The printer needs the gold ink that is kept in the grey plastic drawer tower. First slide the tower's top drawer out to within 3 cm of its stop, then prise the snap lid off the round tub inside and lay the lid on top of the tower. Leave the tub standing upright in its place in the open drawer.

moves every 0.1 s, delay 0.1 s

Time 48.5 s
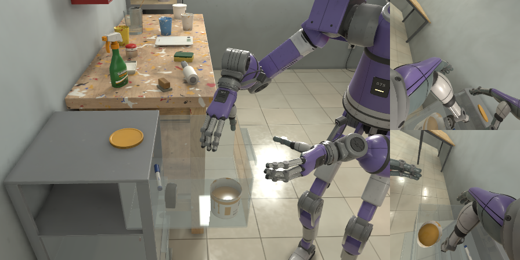C532 R526624434503600492449494414096t515481619i521613620m504613622r487614618e561614519 L557622414406504534534501594096t515520619i521386619m504386621r488385617e683635421

hold
hold
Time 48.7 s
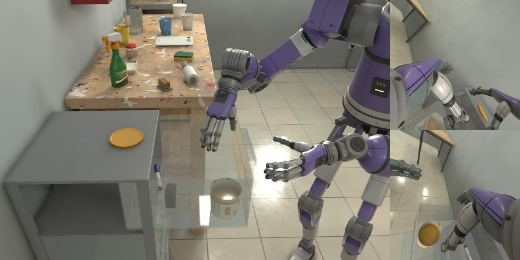C532 R526624434503600492449494414096t515481619i521613620m504613622r487614618e561614519 L557622414406504534534501594096t515520619i521386619m504386621r488385617e683635421

done
